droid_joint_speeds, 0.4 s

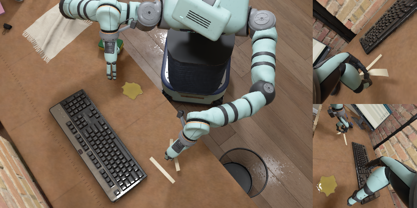R joints 104 108 -19 123 148 -124 94, 474 -300 959, -1 0 -100, 100 0 -1, 81, tips 13 -10 103, 18 89 104, 3 90 105. L joints 121 32 -59 64 95 -83 46, 736 -59 806, 2 -2 -100, -79 61 -2, 0, tips 15 -31 90, 16 -42 91, 6 -38 52. Torso joints 6. Camera 1017 -35 2020, -36 -9 -93, -14 99 -4

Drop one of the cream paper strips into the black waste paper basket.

[0.00, 0.00, 0.00, 0.00, 0.00, 0.01, 0.00, 0.00, 0.000, 0.000, 0.000, 0.000, 0.000, 0.000, 0.000, 0.000, 0.000, 0.00, 0.02, 0.00, 0.03, 0.01, -0.01, 0.02, 0.99, 0.000, 0.000, 0.000, 0.000, 0.000, 0.000, 0.000, 0.000, 0.000, 0.000]
